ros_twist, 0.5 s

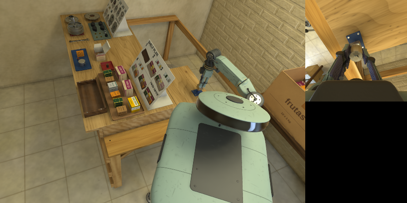R 711 37 102, 0 0 -100, 96 29 0, 33. Base. Camera -363 210 1048, 64 9 -77, 26 -96 10

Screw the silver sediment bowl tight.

twist: {linear: {x: 0.000, y: 0.000, z: 0.000}, angular: {x: 0.00, y: 0.00, z: 0.00}}
gripper: {position: 0.046}
cmd_vel: {linear: {x: 0.000, y: 0.000}, angular: {z: 0.000}}
